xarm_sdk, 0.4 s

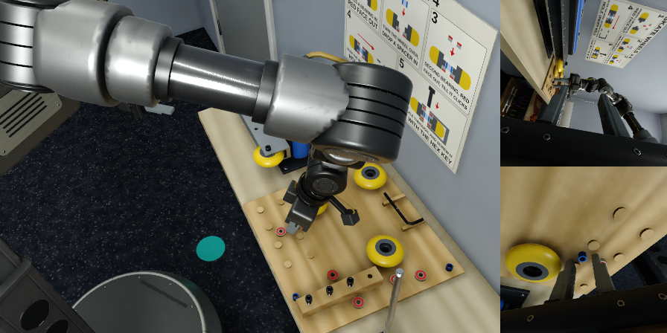R 303 -435 769, -5 34 -94, -99 -13 0, 25. L 409 -39 882, 13 -99 0, 0 0 100, 46. Camera -185 -747 1605, 52 43 -74, 51 -85 -13
right.set_servo_cartesian([303.5, -435.4, 768.8, 179.8, 20.4, -82.4])
right.set_gripper_position(197)
left.set_servo_cartesian([409.2, -39.3, 881.9, 90.2, -0.3, 7.7])
left.set_gripper_position(354)

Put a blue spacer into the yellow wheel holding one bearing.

right.set_servo_cartesian([303.5, -435.4, 768.7, 179.8, 20.3, -82.4])
right.set_gripper_position(4)
left.set_servo_cartesian([409.2, -39.3, 882.0, 90.1, -0.3, 7.7])
